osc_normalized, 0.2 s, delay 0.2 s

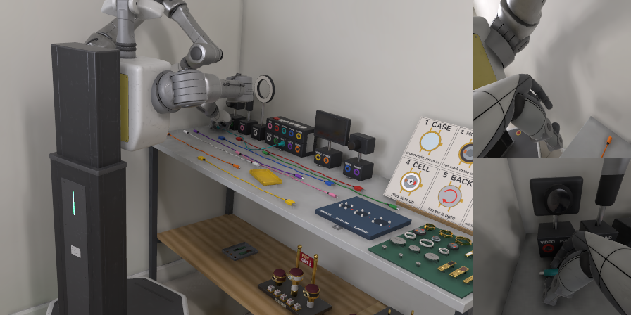R 781 144 5, 36 46 -81, 79 -61 1, 10, tips 17 31 122, 18 69 123, 7 47 81, -11 43 72. L 347 80 257, 40 41 -82, 72 -70 0, 17, tips 16 -27 122, 18 -74 123, 7 -47 80, -11 -44 71. Base. Camera -1124 -1238 655, 79 53 -32, 57 -82 6

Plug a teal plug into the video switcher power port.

[0.000, 0.000, 0.000, 0.000, 0.000, 0.000, 1.00, 0.000, 0.014, -0.001, 0.000, -0.021, 0.000, 0.000, 0.000, 0.000, 0.000, 0.000, 0.000, 0.000, 0.000, 0.000, 0.000, 0.000, 0.000, 0.68, 0.000, 0.000, 0.000, 0.000, 0.000, 0.000, 0.000, 0.000, 0.000, 0.000, 0.000, 0.000, 0.000, 0.000, 0.000]
